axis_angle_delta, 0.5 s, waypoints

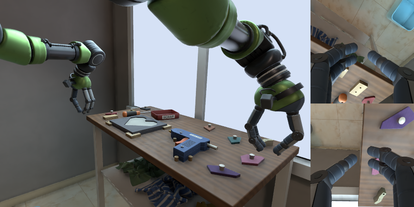R 597 -245 86, 0 3 -100, -9 100 3, 17, tips 0 -17 146, 12 17 146, -12 17 146. L 407 393 88, 1 -3 -100, -43 90 -3, 17, tips 0 18 145, 12 -16 146, -12 -16 146. Base. Camera 133 -358 261, 66 73 -19, 74 -67 1

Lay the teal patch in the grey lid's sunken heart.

right position: -0.2 -0.2 0.1; rotation: 0.57 -0.82 -0.06 0.1; gripper: 1.6; thumb: 0.0 0.0 0.0; index: 0.0 -0.1 0.0; middle: 0.0 -0.1 0.0
left position: -0.2 -0.2 0.2; rotation: 0.85 -0.52 0.03 0.2; thumb: 0.0 -0.1 0.0; index: 0.0 0.0 0.0; middle: 0.0 0.0 0.0
base: 2.0 1.9 -0.4
